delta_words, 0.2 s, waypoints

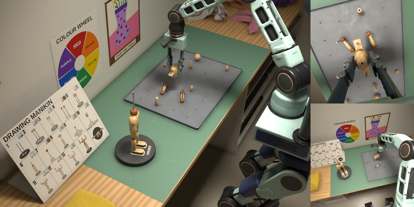R 97 1186 1629, 0 100 1, -88 -1 47, 36. Base. Camera 1339, 0 65 76, 100 0 0

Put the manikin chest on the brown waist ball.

R left 22 up 34 near 49 ccw 2 close 10 B500500500
